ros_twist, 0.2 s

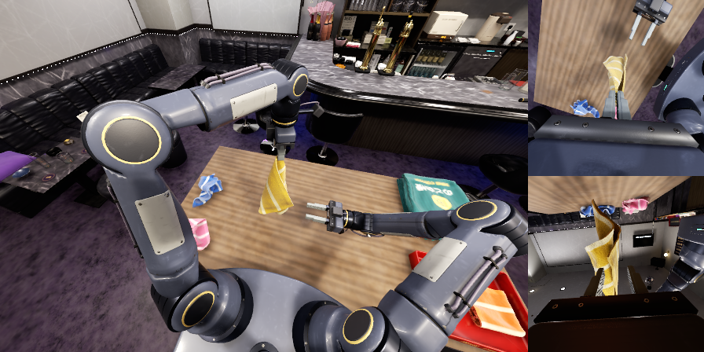R 424 -70 204, -1 100 0, -100 -1 0, 41. L 454 68 443, 0 0 -100, -95 -31 0, 3. Base. Camera 48 18 823, 63 16 -76, 25 -97 0

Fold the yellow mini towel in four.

right_twist: {linear: {x: 0.007, y: 0.028, z: -0.003}, angular: {x: 0.00, y: 0.00, z: 0.07}}
right_gripper: {position: 0.041}
left_twist: {linear: {x: 0.000, y: 0.000, z: 0.000}, angular: {x: 0.00, y: 0.00, z: 0.00}}
left_gripper: {position: 0.005}
cmd_vel: {linear: {x: 0.000, y: 0.000}, angular: {z: 0.00}}
